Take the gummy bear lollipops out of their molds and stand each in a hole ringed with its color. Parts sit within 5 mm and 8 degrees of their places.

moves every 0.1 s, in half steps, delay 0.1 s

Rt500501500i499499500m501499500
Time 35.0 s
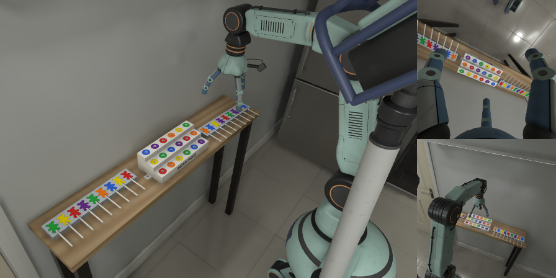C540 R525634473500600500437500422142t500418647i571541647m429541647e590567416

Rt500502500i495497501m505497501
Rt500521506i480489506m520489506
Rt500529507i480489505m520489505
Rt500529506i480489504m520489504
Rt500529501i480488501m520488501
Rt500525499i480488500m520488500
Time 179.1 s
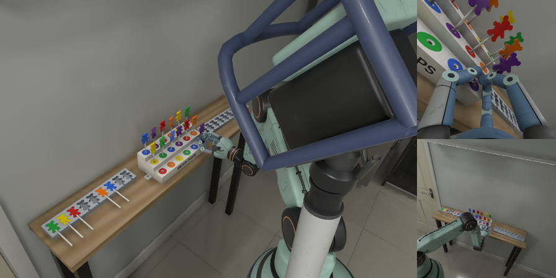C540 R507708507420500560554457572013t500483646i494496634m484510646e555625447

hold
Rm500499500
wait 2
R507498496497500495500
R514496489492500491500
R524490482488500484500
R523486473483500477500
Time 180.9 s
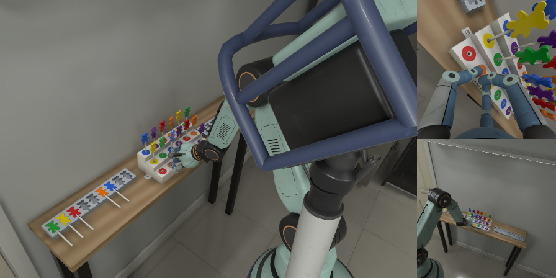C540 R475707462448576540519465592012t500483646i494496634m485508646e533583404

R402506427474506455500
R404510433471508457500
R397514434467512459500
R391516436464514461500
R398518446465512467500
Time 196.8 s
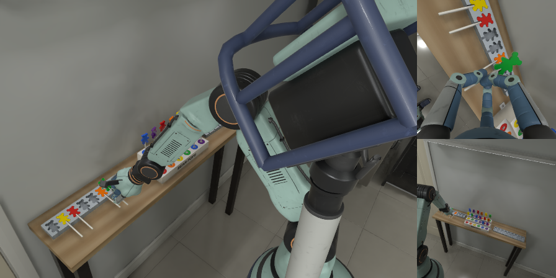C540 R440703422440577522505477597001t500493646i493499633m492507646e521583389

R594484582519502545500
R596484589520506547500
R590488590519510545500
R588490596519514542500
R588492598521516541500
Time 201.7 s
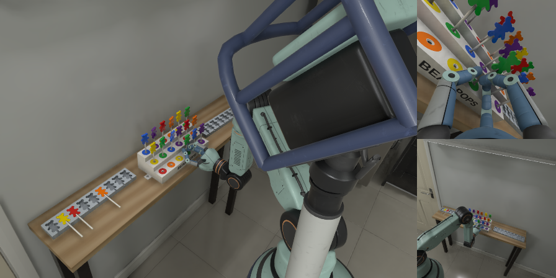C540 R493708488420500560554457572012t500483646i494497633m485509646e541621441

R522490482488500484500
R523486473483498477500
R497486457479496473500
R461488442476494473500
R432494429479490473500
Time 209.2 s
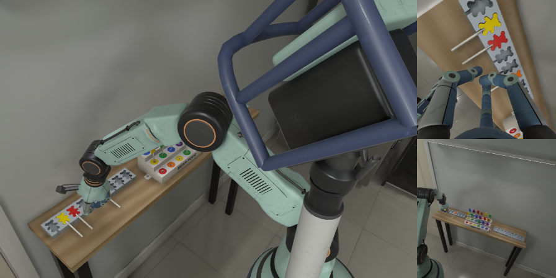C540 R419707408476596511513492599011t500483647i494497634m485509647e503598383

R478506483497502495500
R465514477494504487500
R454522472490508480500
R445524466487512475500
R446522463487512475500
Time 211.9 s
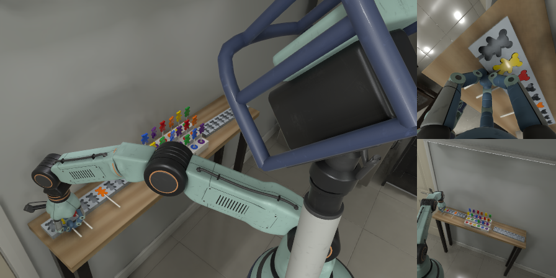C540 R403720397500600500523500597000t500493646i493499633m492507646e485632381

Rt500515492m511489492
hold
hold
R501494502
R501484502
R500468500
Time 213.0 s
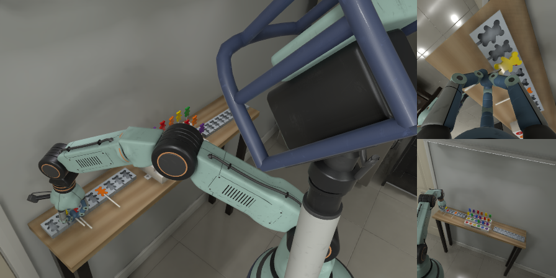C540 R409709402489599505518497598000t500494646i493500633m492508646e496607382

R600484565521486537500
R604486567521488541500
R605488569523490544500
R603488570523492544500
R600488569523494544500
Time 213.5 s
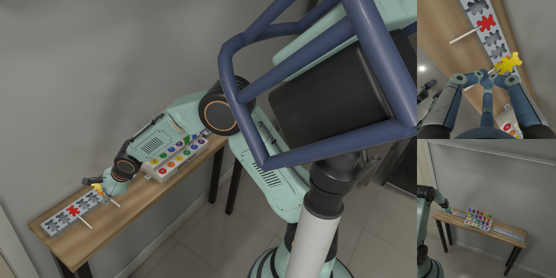C540 R432704419455587519511484598000t500494646i493500633m492508646e516586386

R599486579527498547500
R594486578525502548500
R590488580524506546500
R588490584526510545500
R587492589528514544500
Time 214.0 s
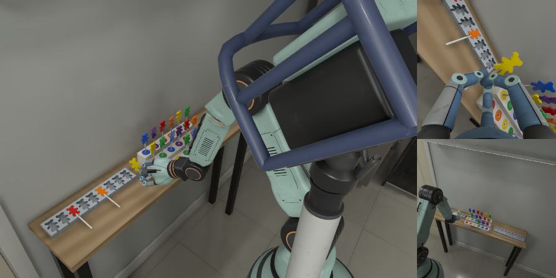C540 R460699442422550536522468592000t500494646i493500633m492508646e528586404

R583496594528516541500
R577500596529516539500
R568506594527516535500
R560512588524516527500
R543516572519514519500
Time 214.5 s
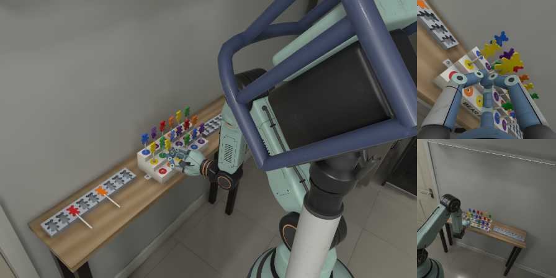C540 R481697468417510555547458578000t500494646i493500633m492508646e533606429

R524518553512510511500
R512516535506506506500
R505510516
hold
hold
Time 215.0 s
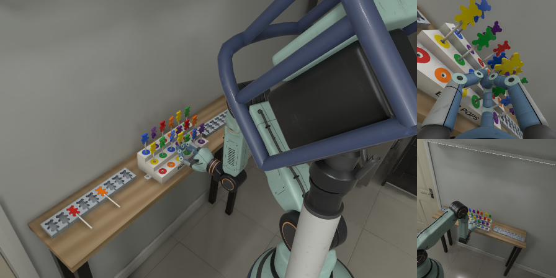C540 R486700478420500560554456572000t500494646i493500633m492508646e534614434

hold
hold
R499504498
R498508497
R499512498501500502500
R498512501
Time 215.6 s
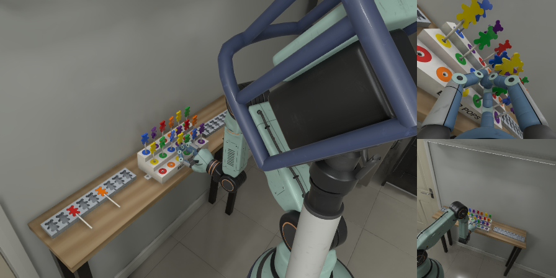C540 R485701478420500560554456572000t500494646i493500633m492508646e534615435

R498512501
R500512500
R502512499
R500510500
R500510500
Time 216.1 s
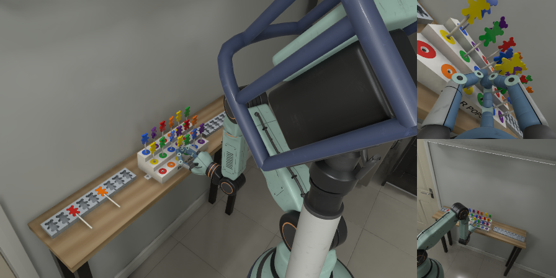C540 R485705478420499560555456572000t500494646i493499633m492508646e533619436

R500512500
R500512500
R500510500
R500510500
R500508500
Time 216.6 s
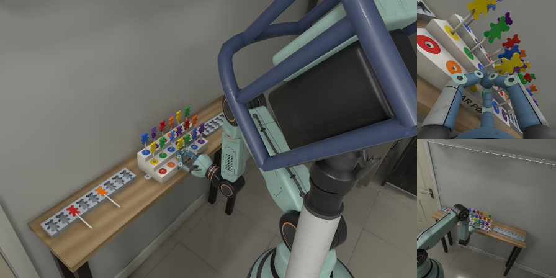C540 R485707478420499560555456572000t500494646i493499633m492508646e532622437

hold
hold
Rt500503498m502497498
Rt500492499m494504500
Rm494504500
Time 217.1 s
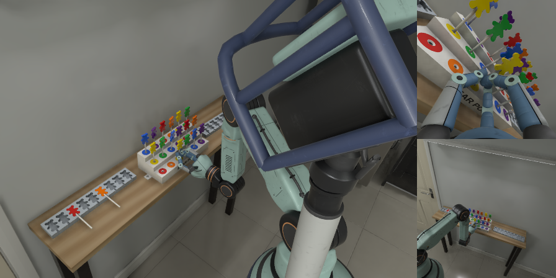C540 R485708478420499560555456572003t500491646i493498633m491509646e532622438

Rt500491498m494504499
Rt500493501m496501500
Rt500496502m498498501
Rt500499502
Rt500501501
hold
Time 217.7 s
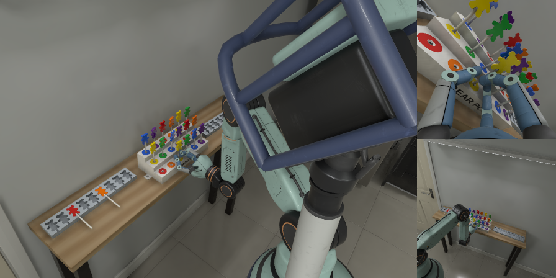C540 R485708478420499560555456572013t500482647i494497633m485510647e532622438

Rm500499500
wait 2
R506498494495500496500
R512496490492500491500
R523490483488500484500
R526486477483500477500
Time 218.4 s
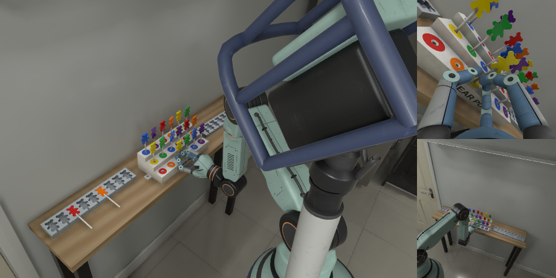C540 R487708476420505560553457573012t500483647i494497633m485509647e533619437

R510484470478500469500
R484488463474498462500
R455492455473496458500
R437494448471494454500
R421498441469494454500
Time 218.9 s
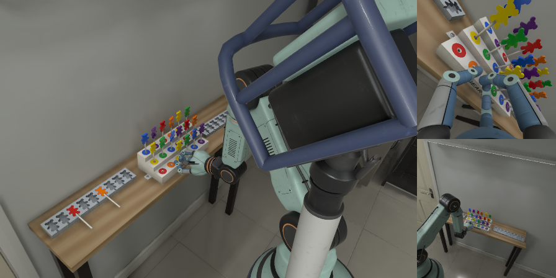C540 R484706466427542554537459583012t500483647i494497633m485509647e535596422

R410502439469494454500
R401508437467496452500
R397510437467498452500
R392512438466502453500
R393512439467506455500
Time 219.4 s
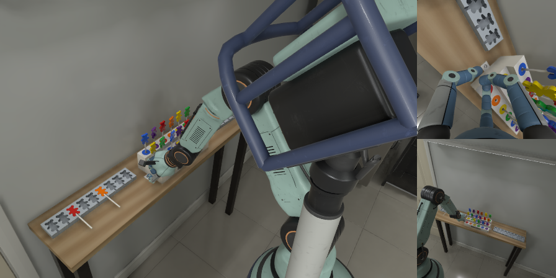C540 R456708447456584531519475595012t500483647i494497633m485509647e524585398

R394514437467508455500
R397516437465508456500
R407516445468510461500
R422516455474508469500
R445518466479506478500
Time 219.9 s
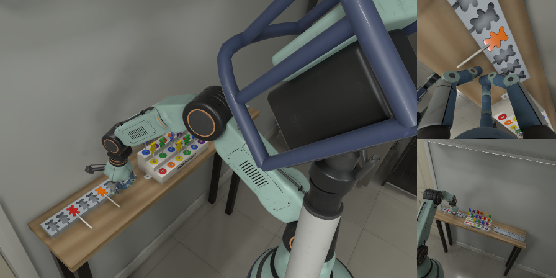C540 R433712432491599509521493598012t500483647i494497633m485509647e506600396

R465518477486504485500
R481512488493502493500
hold
hold
hold
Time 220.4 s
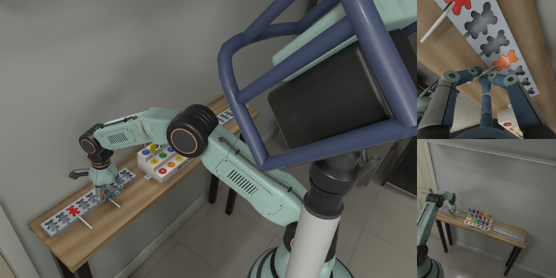C540 R426715427501600500523500597012t500483647i494497633m485509647e497614396

hold
R501514502
R501524502500502500500
R501526502
R500516500
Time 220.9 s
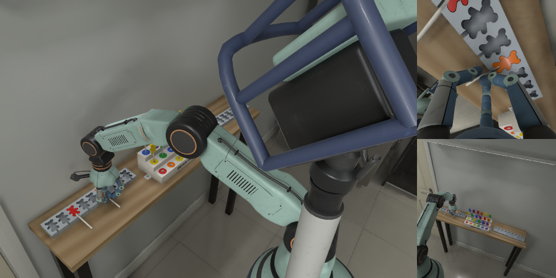C540 R426719427501600500523500597012t500483647i494497633m485509647e497616397

R500508500
hold
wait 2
Rt500514496m510494496
hold
Rt500513496m510494496
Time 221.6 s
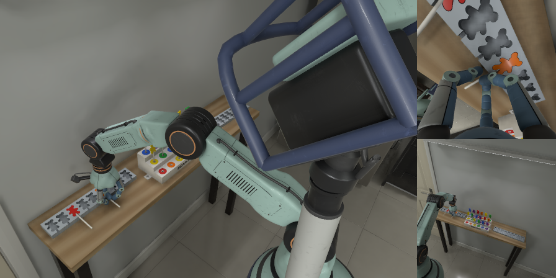C540 R426720427500600500524500597004t500489645i494497633m489506645e496617397

Rt500509497m510494496
Rm510493496
Rt500510496m510492495
Rt500513493
hold
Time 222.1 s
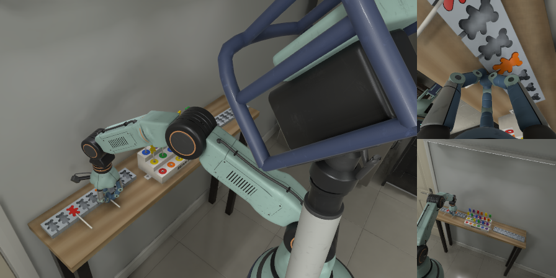C540 R426720427500600500524500597001t500492646i494499634m491507646e496617397

hold
R500494500
R500484500
R500468500501500502500
R502456503502500503500
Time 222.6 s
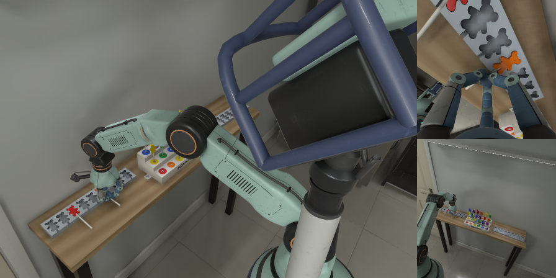C540 R426717427500600500524500597001t500493646i493499634m492507646e497614396

R523452514510498515500
R550454523519494530500
R572458528526492538500
R585466530528492541500
R585474530529490543500
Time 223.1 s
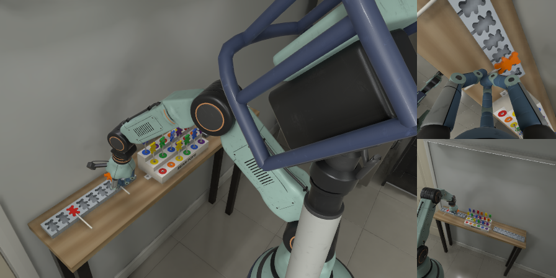C540 R439705434472595517520488597001t500493646i493499633m492507646e515590393

R581478527531492542500
R574482527531494542500
R566482527529494543500
R563482533530496545500
R562484534530498545500
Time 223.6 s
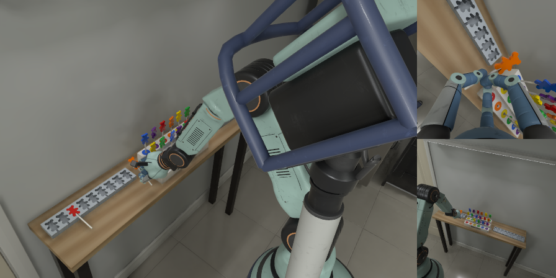C540 R456700442440572536522472593001t500493646i493499633m492507646e529580393

R559488541530502545500
R554494549530504545500
R552500557532508544500
R548506562531510542500
R542514563529510539500
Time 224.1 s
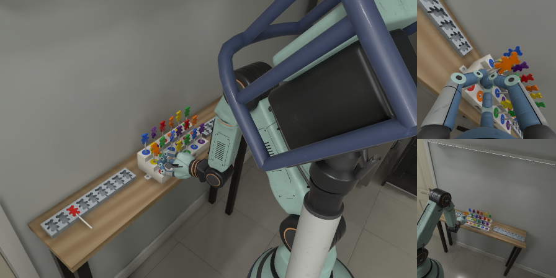C540 R472696456420526554541459581001t500493646i493499633m492507646e528594414

R534518561526508533500
R525522551520506525500
R513522536515506517500
R506514520508504509500
hold
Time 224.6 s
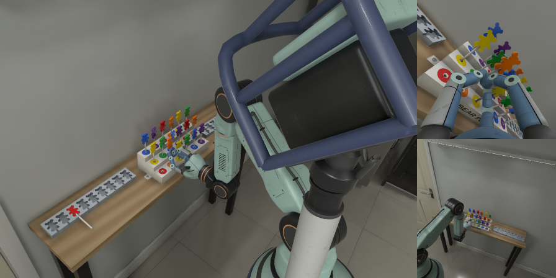C540 R478700468420501560554456572001t500493646i493499633m492507646e526612428

hold
hold
R498502501501500502500
R498506501507500503500
R498510501510500505500
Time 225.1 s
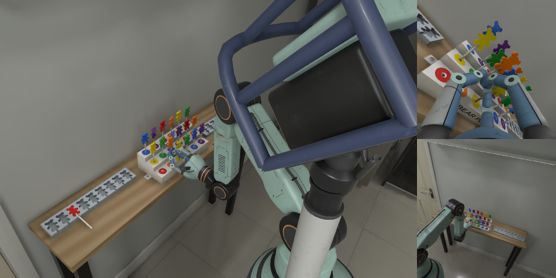C540 R478700468420499560554456571001t500493646i493499633m492507646e526614429

R498512501
R500512500503500501500
R500510500
R500512500
R502512499
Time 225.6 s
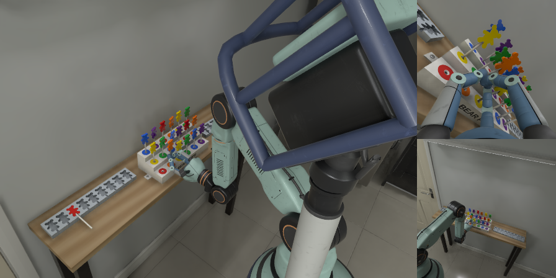C540 R478703468420495560555454569001t500493646i493499633m492507646e524620431

R503512498
R503510498
R502510499
R502512499
R502514499
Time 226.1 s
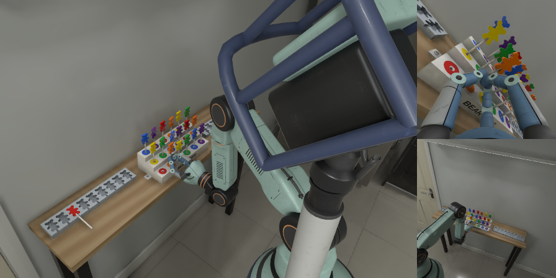C540 R478706468420495560555454569001t500493646i493499633m492507646e524623433

R500512500
R500506500
hold
hold
Rt500490500m493504500
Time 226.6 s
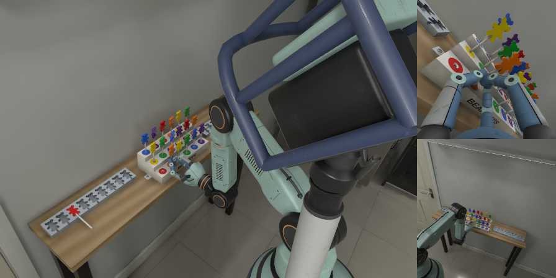C540 R479708468420495560555454569001t500493646i493499633m492507646e523625433

Rt500492498
Rt500491498m494504499
Rt500495500m495502500
Rt500498502m499499500
Rm500498501
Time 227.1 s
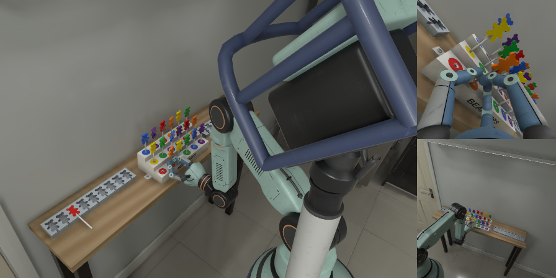C540 R479708468420495560555454569013t500483645i494497634m485510646e523625433

Rt500500502
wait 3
R507498496498500497500
R512496490493500493500
R523490483488500484500
R525486475482498476500
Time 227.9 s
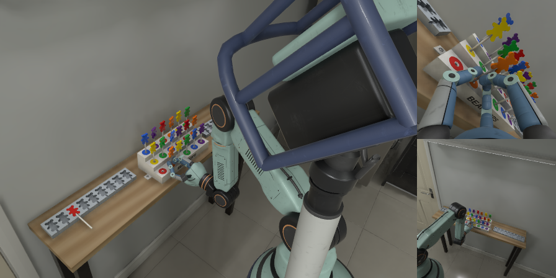C540 R480708467420498560554454570012t500483647i494497634m485509647e524623433

R504484469477496472500
R475488464471494469500
R439496451469490465500
R415502440469488463500
R406508436469488463500
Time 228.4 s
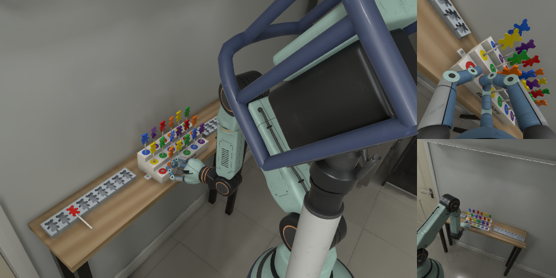C540 R474706456422536551536459584012t500483647i494497634m485509647e526595414

R402510434468488461500
R402512434469492458500
R401512432470496455500
R404510433470498455500
R404510430470502455500
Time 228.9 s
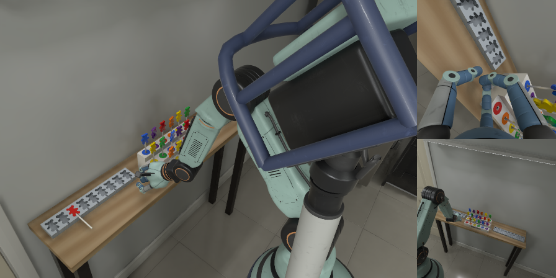C540 R451710439437570533518473594012t500483647i494497634m485509647e521587397

R408510433471506454500
R406508429472508456500
R405508427474510455500
R406506429475512457500
R416506437479512463500
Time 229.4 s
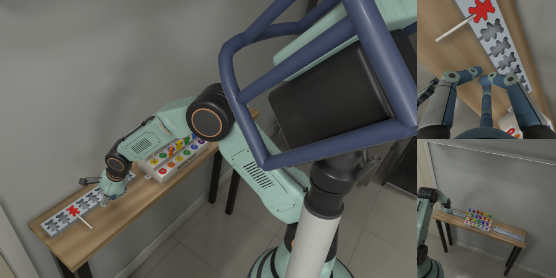C540 R423712417478597511517492598012t500483647i494497634m485509647e501602388

R425508445484510470500
R447510460487508480500
R465512475493504488500
R483508487497502495500
hold
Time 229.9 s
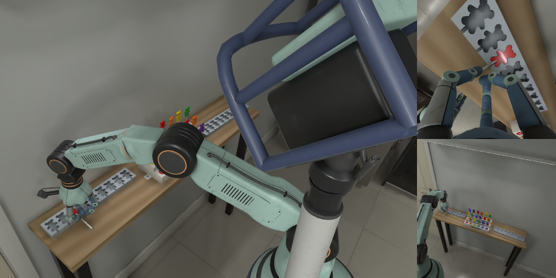C540 R409715405500600501524499597012t500483647i494497634m485509647e488624385

R501498502498500501500
hold
hold
R498514501
R498526501
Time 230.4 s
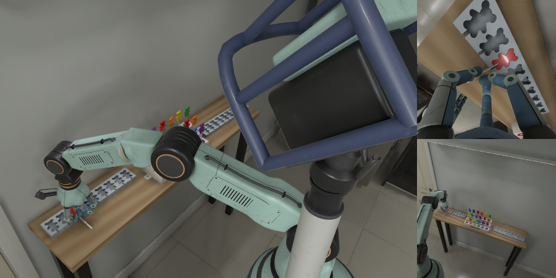C540 R409715405500600500524500597012t500483647i494497634m485509647e488624385

R500526500
R500520500
hold
hold
hold
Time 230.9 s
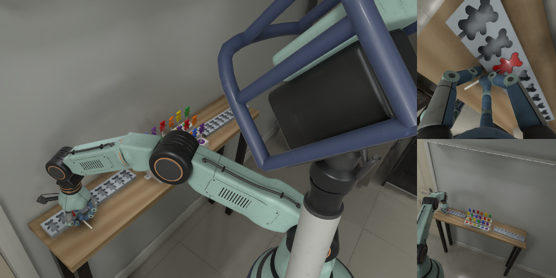C540 R409721405500600500524500597012t500483647i494497634m485509647e487627385

hold
Rt500514496m510494496
hold
Rt500513496m510494496
Rt500509497m509494496
Rm510492495
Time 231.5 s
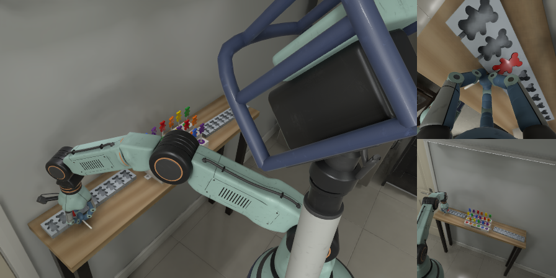C540 R409720405500600500524500597002t500491645i494498634m490507645e487626385

hold
Rt500513494
hold
hold
Rm509491494
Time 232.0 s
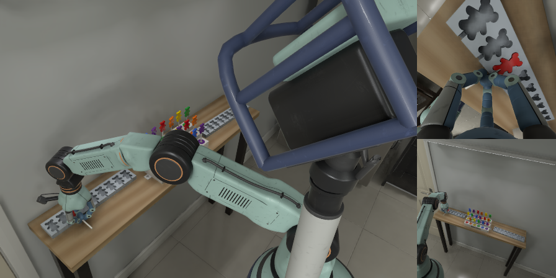C540 R409720405500600500524500597001t500493646i494499634m492508646e487626385

hold
hold
R500492500
R500482500
R500468500
R502458503501500502500
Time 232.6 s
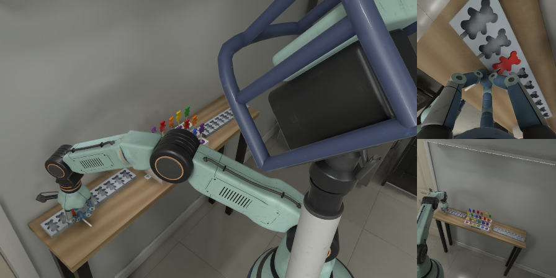C540 R409718405499600500524500597001t500493646i494499634m492508646e488625385

R522456519507496515500
R547456537512492530500
R573464553518492540500
R592474567523494547500
R600486572524496546500
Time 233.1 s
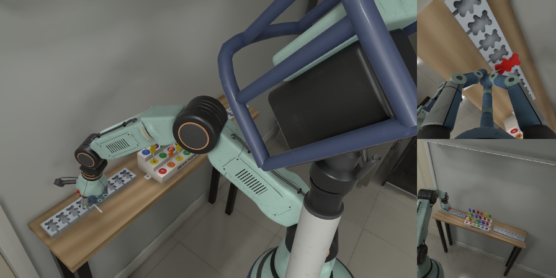C540 R419707415475596510520495598001t500493646i493499634m492508646e501602386

R597490569526496545500
R591492566529498546500
R587490563529500546500
R584490566531502542500
R578490560532504544500
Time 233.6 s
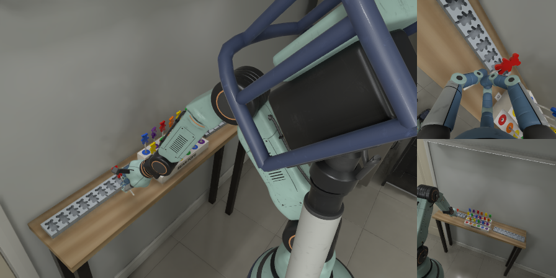C540 R445703435435569533524478595001t500493646i493499634m492508646e522584393

R574492558534506543500
R567492555534508540500
R566494556537508540500
R562496553537510540500
R553500547534510535500
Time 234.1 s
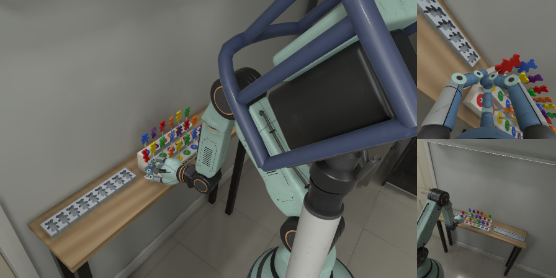C540 R462700450420531551539463584001t500493646i493499633m492508646e522592406

R542504540531510530500
R529508531525508525500
R517510523518506517500
R507508512
hold
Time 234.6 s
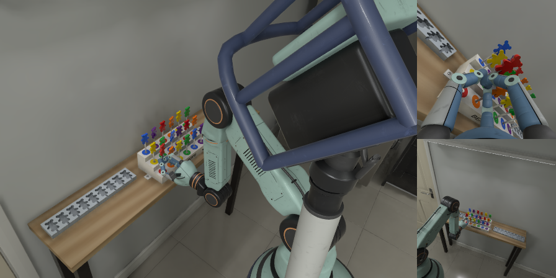C540 R471700459420501560554456572001t500493646i493499633m492508646e518612422

R500502500501500502500
hold
hold
hold
R500502500503500498500
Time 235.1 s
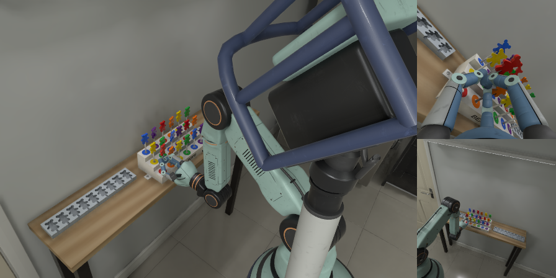C540 R471700459420500560554456572001t500493646i493499633m492508646e518614423

R500506500507500496500
R500510500505500497500
R500512500
R500512500
R500512500
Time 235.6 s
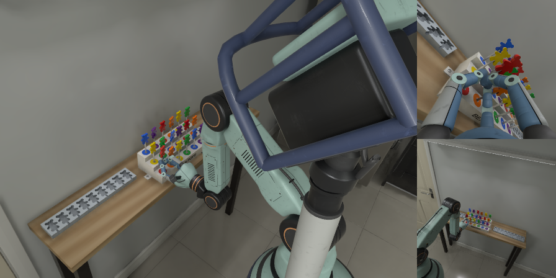C540 R471702459420499560553453570001t500493646i493499633m492508646e517616423

R500512500
R500512500
R500510500
R500510500
R500512500
